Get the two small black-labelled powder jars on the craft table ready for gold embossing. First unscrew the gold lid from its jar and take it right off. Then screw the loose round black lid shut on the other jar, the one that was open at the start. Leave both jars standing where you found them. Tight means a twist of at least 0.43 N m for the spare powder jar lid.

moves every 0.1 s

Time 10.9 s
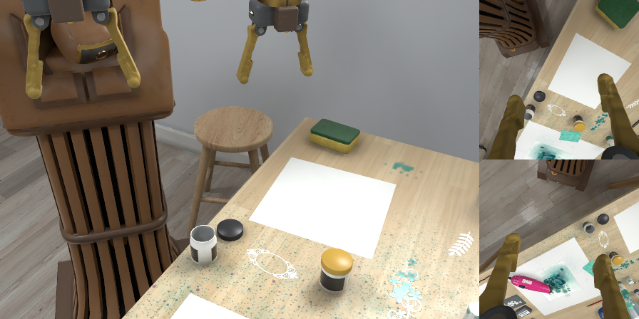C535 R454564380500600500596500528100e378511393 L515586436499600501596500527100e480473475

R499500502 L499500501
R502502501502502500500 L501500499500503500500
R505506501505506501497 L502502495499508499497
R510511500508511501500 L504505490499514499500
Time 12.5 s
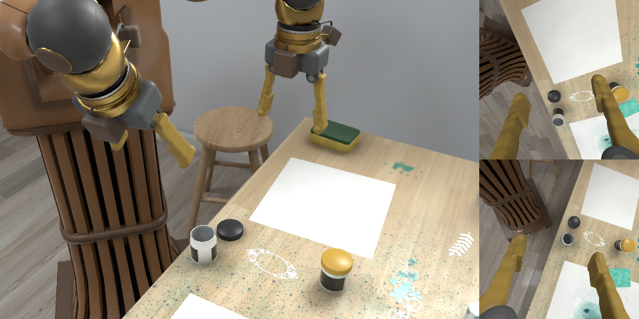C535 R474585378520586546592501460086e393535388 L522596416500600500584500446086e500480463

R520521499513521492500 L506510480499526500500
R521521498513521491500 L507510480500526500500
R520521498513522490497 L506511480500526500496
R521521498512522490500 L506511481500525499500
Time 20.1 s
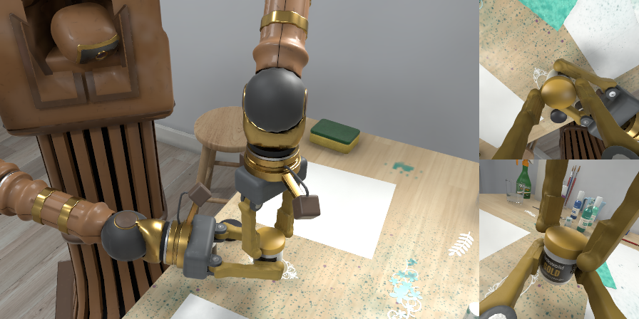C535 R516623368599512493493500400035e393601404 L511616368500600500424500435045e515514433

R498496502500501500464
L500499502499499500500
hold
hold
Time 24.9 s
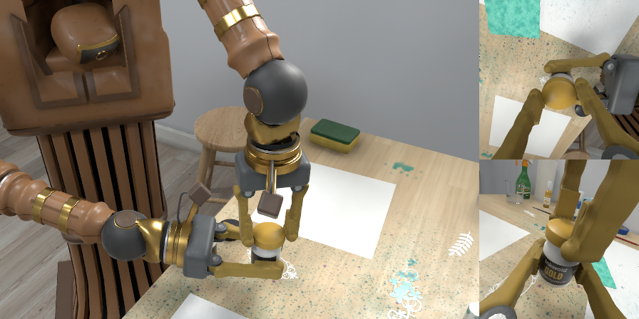C535 R516623368599511493493500400034e392601404 L511614368500600500402500482045e475512423

hold
hold
L499494502
L500490503
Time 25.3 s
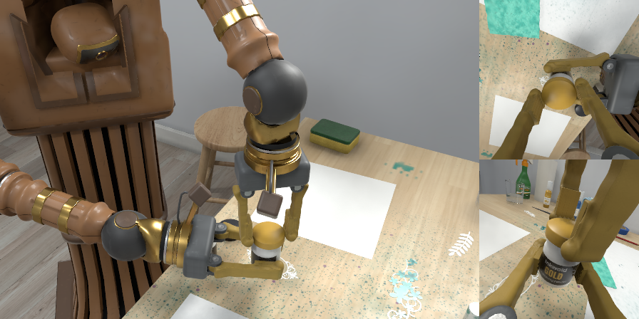C535 R516623368599511493493500400034e392601404 L511613368500600500402500482045e475512423

L503488506500503500500
L507490510499506500500
L515494517499512500500
L522498525498518500500
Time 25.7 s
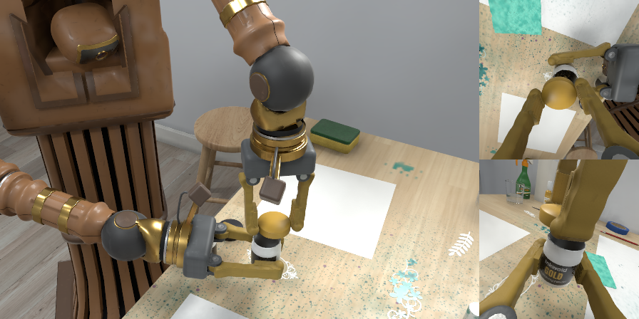C535 R516623368599511493493500400034e392601404 L514610371501600499401500490045e476509425

L528500530498523500500
L530504533498525500500
L531513533498525500500
L529525532498524500500e548511499
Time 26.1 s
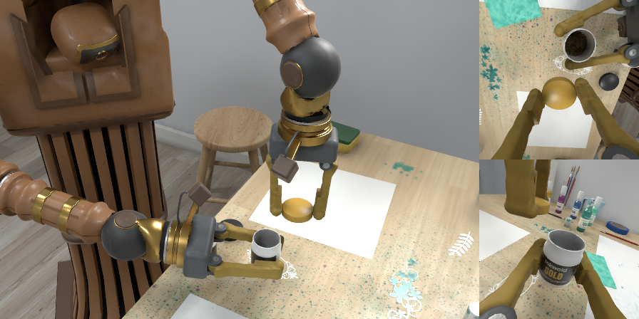C535 R516623368599511493493500400034e392601404 L523613381500600497401500516045e486504429

L524541526498519500500
L517554519498514500500
L510559512499508500500
L504555507
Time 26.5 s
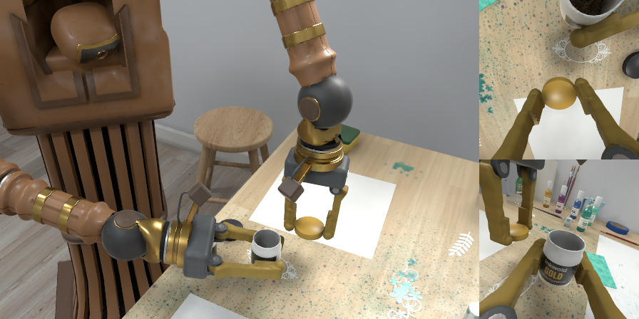C535 R516623368599511493493500400034e393601404 L529629386499600496405500531045e499510428

L501542504
L500528503
L500516502
L500509502499500500515
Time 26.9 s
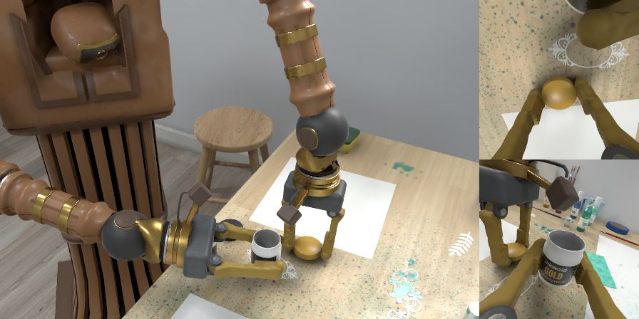C535 R516623368599511493493500400034e393601404 L529639387499600495405501532045e503518424

L499504502499500500513
hold
hold
hold
hold
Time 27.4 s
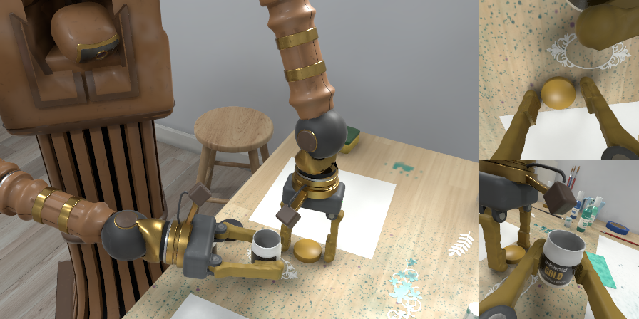C535 R516623368599511493493500400034e393601404 L528640387499600495405501532058e504519424

hold
hold
L500494502
L500488502
L500477502
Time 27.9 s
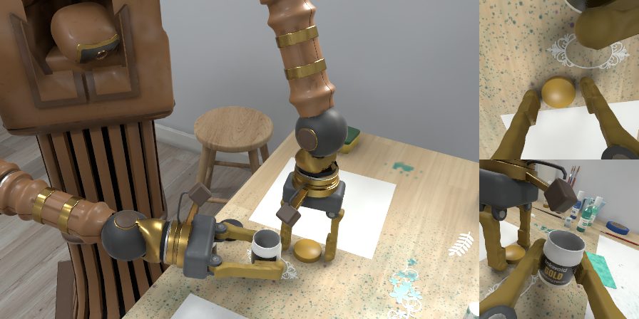C535 R516623368599511493493500400034e393601404 L529638387499600495405501532058e503518425

L500466501
L500453501
L499444500
L494438496501500500500
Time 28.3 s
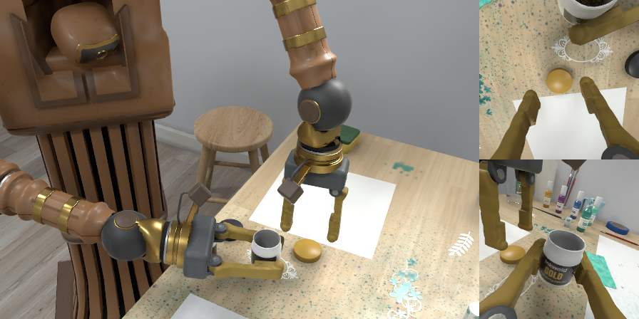C535 R516623368599511493493500400034e393601404 L529626386499600495405501532058e500509429

L488439491
L478449480502500500500
L468463471503500499500
L461482464503500499500
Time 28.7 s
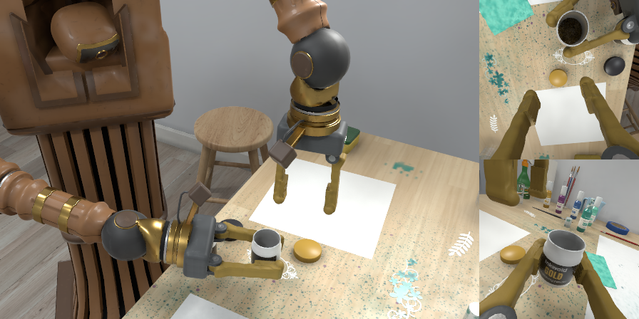C535 R516623368599511493493500400034e393601404 L523609381499600496405501532058e489501431

L459498463503500499500
L466514470503500500500
L475524479502500500500
L485524488
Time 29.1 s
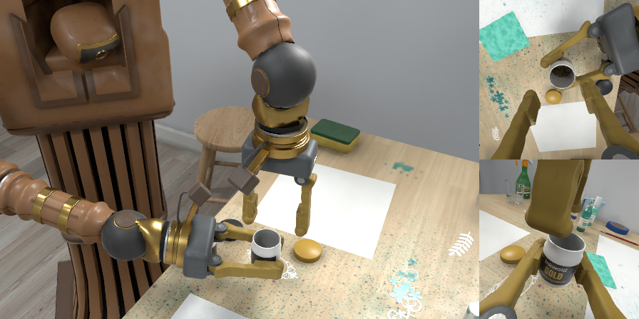C535 R516623368599511493493500400034e393601404 L513611370500600500405500532058e481508425

L493519495
L497511499
L499506502499500500460
L500503502499500500460
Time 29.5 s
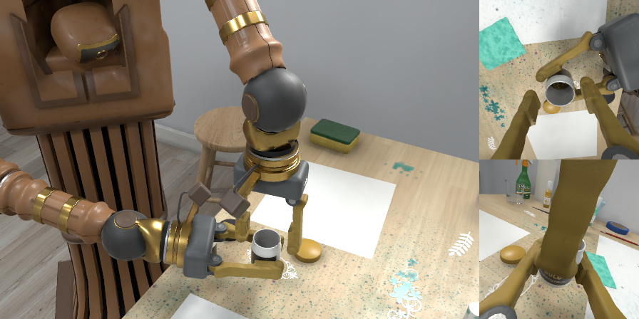C535 R516623368599511493493500400034e393601404 L511616368500600500405500532056e480512423

L500501502499500500460
L500500502500500500460
hold
hold
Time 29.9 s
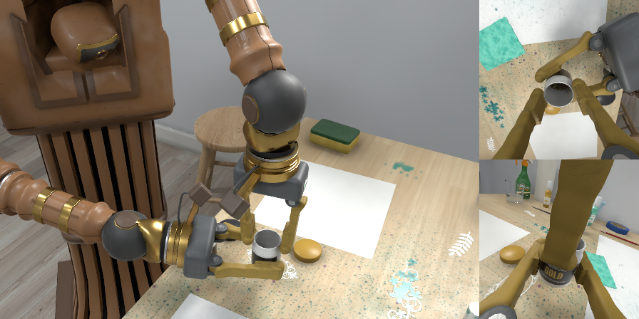C535 R516623368599511493493500400034e393601404 L511617368500600500405500532037e481512423

hold
hold
hold
R497496502499500500536
L500499502499499500500
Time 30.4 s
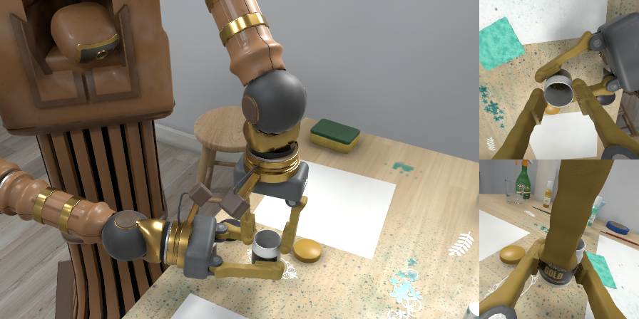C535 R516623368599511493493500400037e393601404 L511617368500600500405500532037e481512423

hold
L500499502
L504498501500500500500
L511498501
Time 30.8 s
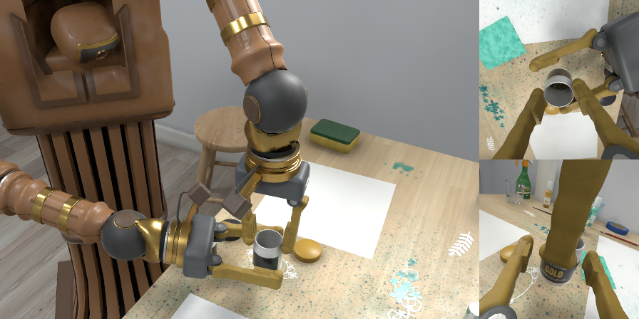C535 R516623368599511493493500400070e392601404 L512616368500600500405500531037e481512423

L524499501500501500500
L536502501500502500500
L548510504500505500500
R499497502 L553518507500507500500
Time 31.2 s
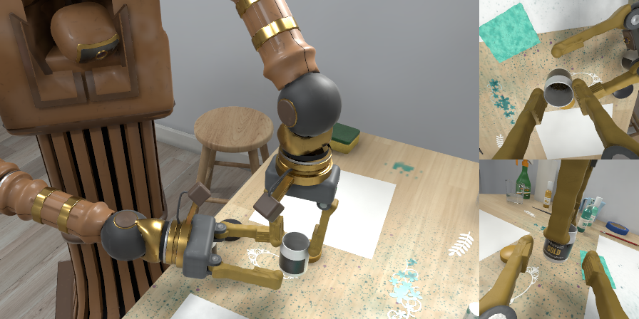C535 R516623368599511493493500400070e392601404 L523618368500600500406500534037e488514422

L551526510500508500500
L543529510499508500500
L529527508499506499500
L516521506499504499500
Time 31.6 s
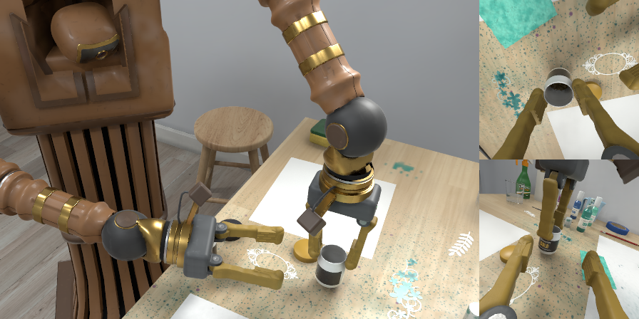C535 R516623368599511493493500400070e393601404 L536627371500600500409500541037e499521422

L507514504
L502508503500501500521
L500503502500500500500
hold
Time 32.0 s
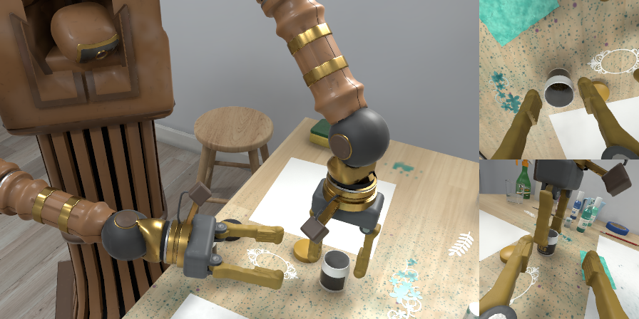C535 R516623368599511493493500400070e393601404 L537630371500600500410500543058e501524421

hold
L499499502
hold
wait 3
R497493502 L499494502
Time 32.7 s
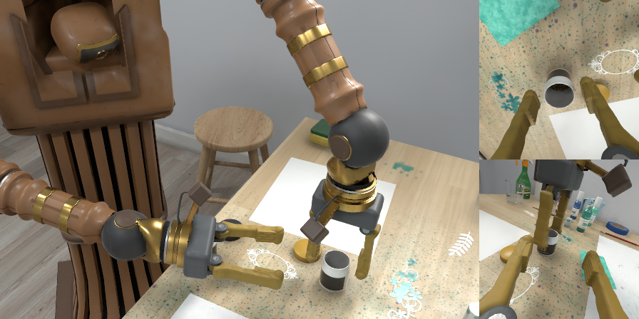C535 R516623368599511493493500400070e393601404 L537630371500600500409500543058e501525421

R494489503500499501500 L498488503
R483486506500496503500 L494477506
R471486512500493505496 L487469510499501500500
R456489518500489508500 L474468519499503500500
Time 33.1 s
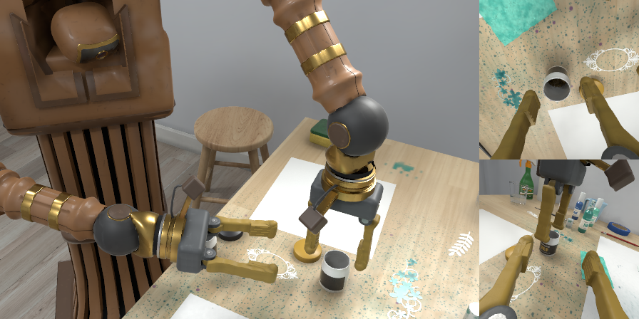C535 R512620369599513496496500400069e387598400 L536625372500600500410500543058e499520422

R446493523500486509496 L461473529500505500503e481472510
R439498525500484511500 L451482537500506500500e477473510
R437502526499483511500 L447490541500507500500e474477509
R439507525499483511500 L445496542500507500500e473481508
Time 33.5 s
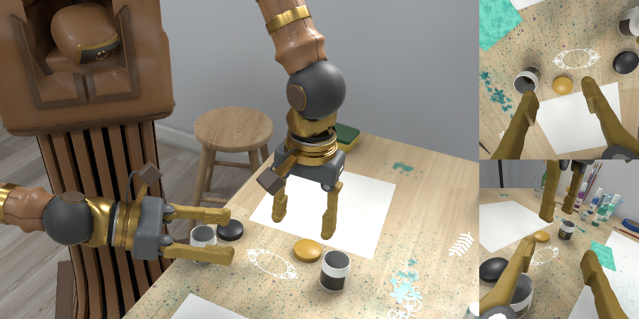C535 R495620375597524510511500401065e369589390 L522618381501600499412501548061e492506428

R444514524499484509500 L444500543501507501500
R456524519499487507500 L444506542501506501500
R469531515499491505497 L447513540501506501503
R483529509 L458523532500505500500
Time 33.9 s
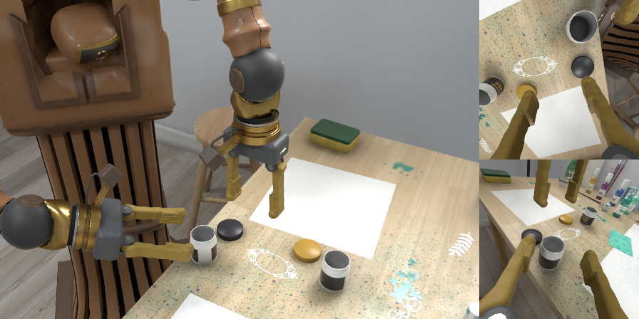C535 R480626381592532524525500403062e358588389 L505620393501600499416501554064e483499432

R491523505 L470531524
R497513503 L483530514500502500500
L492524508
L497514504
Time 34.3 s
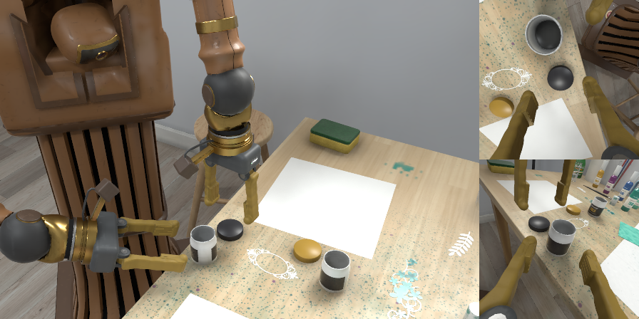C535 R478632382591533525527500404062e357592391 L497629399501600500418501557064e482503429

hold
hold
hold
hold
L500503501
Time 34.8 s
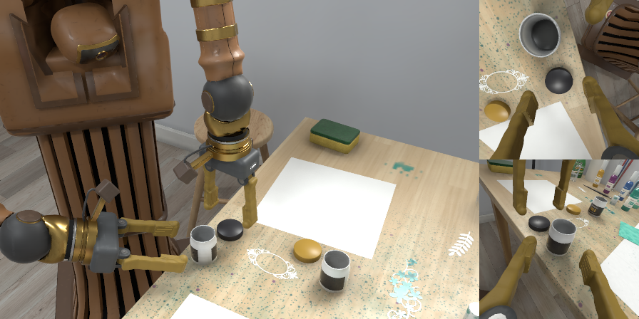C535 R478632382591533525527500404062e357592391 L497631399501600500418501557064e482504428

L500508501
L500517501500500501500
L500524502
L500523502
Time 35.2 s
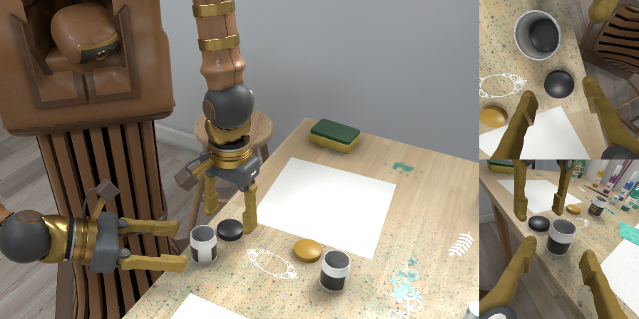C535 R478632382591533525527500404062e357592391 L497635399500600500418500557064e484508426

L500517502
L500510501
L500506502500500500460
L500503501500500500460
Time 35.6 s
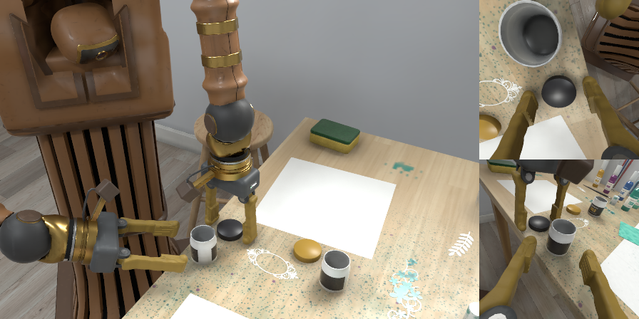C535 R478632382591533525527500404062e357592391 L497640399500600500418500557062e486511424

L500501502500500500460
L499501502500500500460
L499501502500500500490
L499501502500500500490
L499501502500500500490
hold
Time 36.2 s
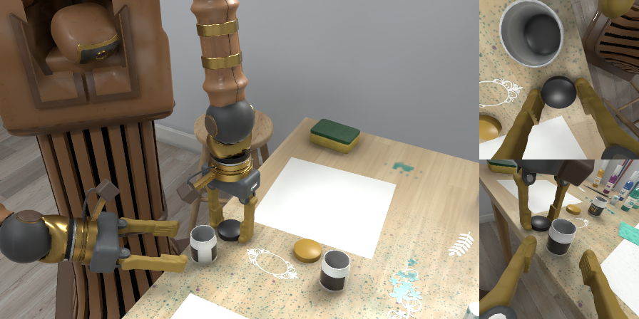C535 R478632382591533525527500404062e357592391 L497640399500600500418500557046e486512424

hold
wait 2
L499497502
L499492502
L498482502
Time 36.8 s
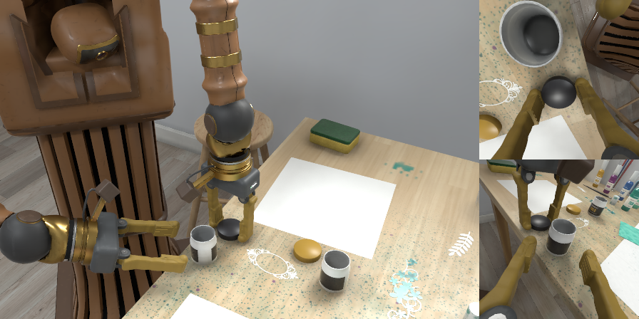C535 R478632382591533525527500404062e357592391 L497639399500600500418500557046e485511424

R500499501499499501500 L498472500
R503500502 L494463495
R507502503 L490459489
R515505506500500500500 L485464482
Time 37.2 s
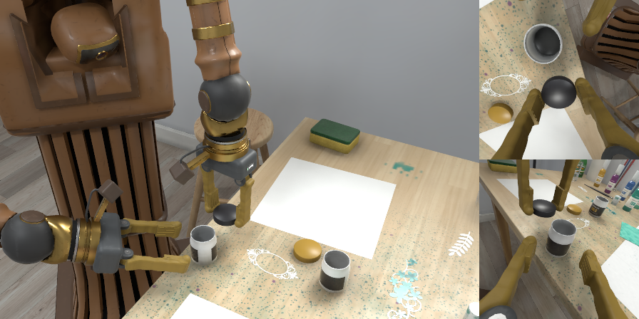C535 R479633382591533526528500404062e358591391 L495628396500600500418500557046e481504428

R523508508 L482473479
R529509510e538509506 L484484481e484508495
R531509510 L488491486e493511492
R525507509 L493495493e500511491
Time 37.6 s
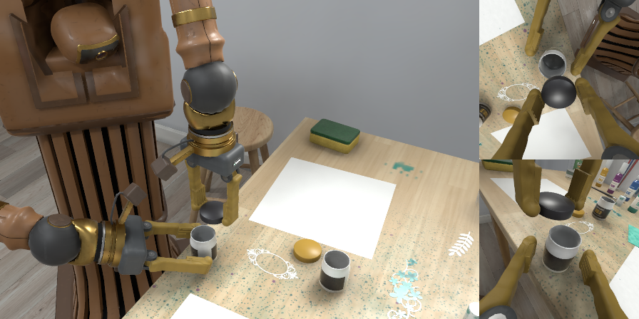C535 R488636384591533526528500404062e366593392 L491623390500600500418500557046e474501430

R517504507
R509502504 L498499500
R505500503499500500460
R503499502499500500460
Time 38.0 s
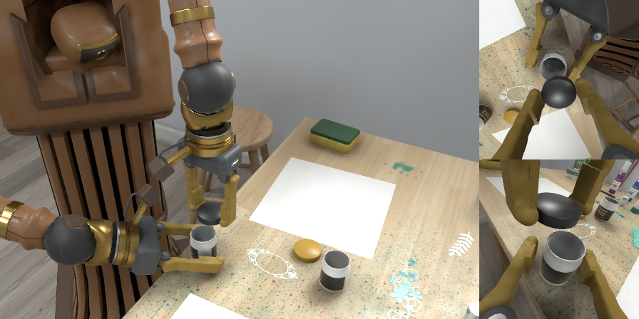C535 R491637385591533526528500404052e371594393 L490622390500600500418500557046e474501430

R501498502499500500460
R500498502500500500460
R499498502500500500490
R499498502500500500490
R499499502500500501490
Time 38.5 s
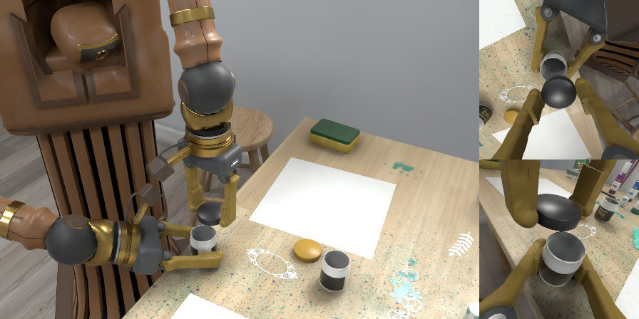C535 R491637386591533526528500404035e371594393 L490622390500600500418500557046e474501430

hold
hold
hold
hold
L498500499
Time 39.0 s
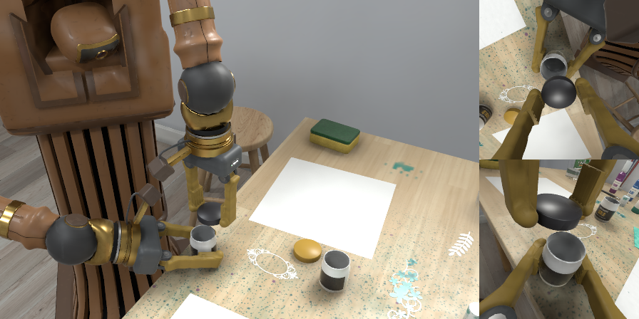C535 R491637386590534526528500404035e371594393 L490622390500600500418500557046e474501430

L496500495e503514490
L492503489e504518487
L490505485e505521485
L491509488e506523484
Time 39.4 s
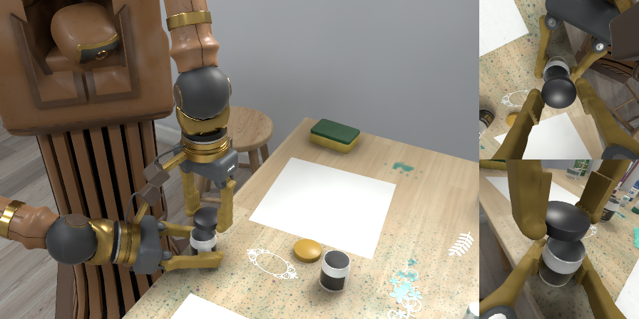C535 R491637386590534526528500404035e371594393 L488623387500600500418500557046e474503429

L494512493e507523484
L497512497e507522485
L499511500e506520486
L499509501e505518488
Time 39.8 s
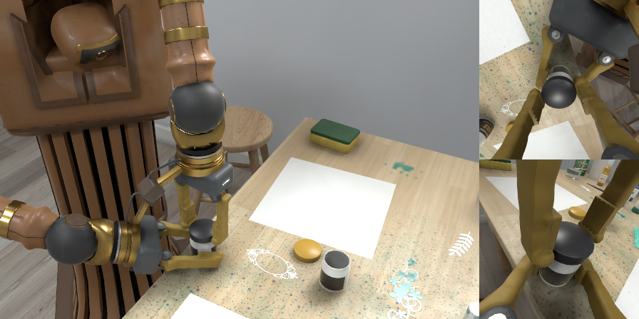C535 R491637386590534526528500404035e371594393 L487627384500600500418500557046e475506427

L500506501
L500504501499501500500
L501503501499506500500
L501503501499525500500
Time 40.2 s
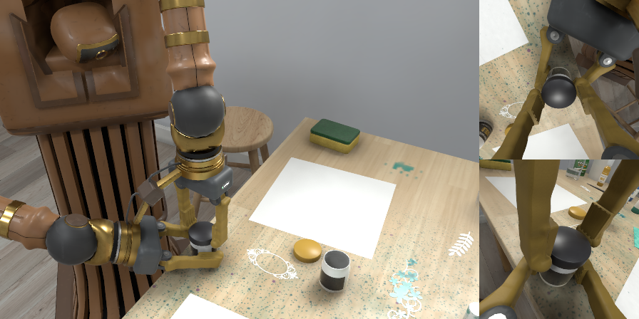C535 R491637386591533526528500404035e372594393 L487628384500600500419500558046e476507426

L501503501500547499500
L500503501500564499500
L500503502500572500500
L500503502500575500500
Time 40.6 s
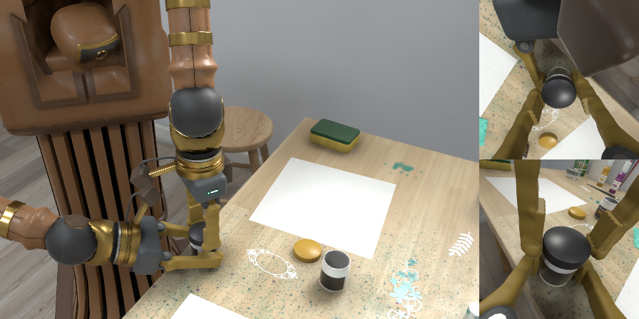C535 R491637386591533526527500404035e371594393 L487628384500600500463500593046e481507426

L500503502500576500500
L500503502500576500500
L500503502500576500500
L500503502500576500500
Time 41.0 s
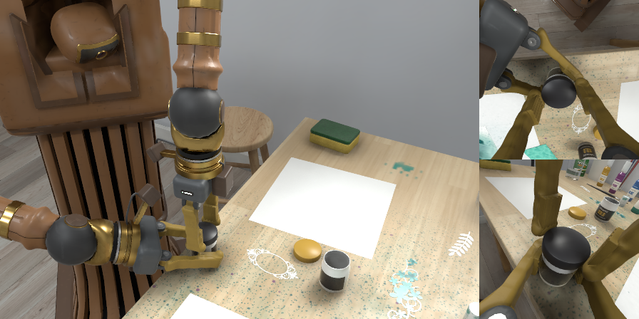C535 R491637386591533526527500404035e371594393 L487628384500600500542500591046e489507427

L500503503500576500500
L501503503500576500500e536523495
L501503503500576499500
L501503503500576499500
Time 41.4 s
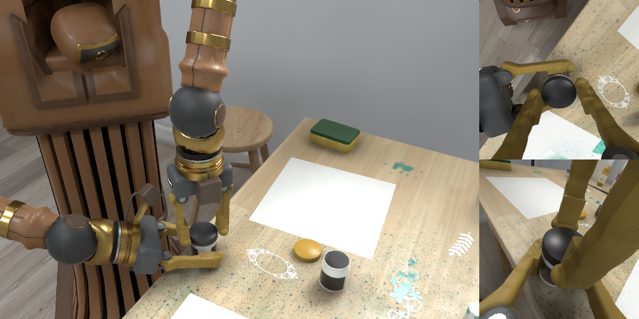C535 R491637386591533526527500404035e371594393 L487628384500600499595501531046e498509428

R500498501 L501503503500576499500e537529496
L501503503500577499500
R499498501 L501503503500577499500
R498500500 L501503503500576499500
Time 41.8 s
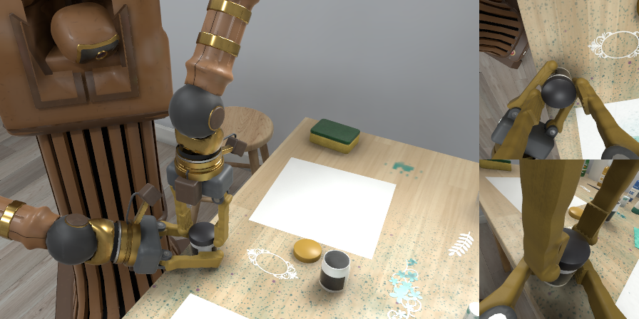C535 R492637386591533526528500404035e371594393 L487629384499600499587500451046e508513429

R497502500 L501503502500576499500
L502503502500576499500
R496502500 L502503502500576499500e525532498
L502503502500576499500
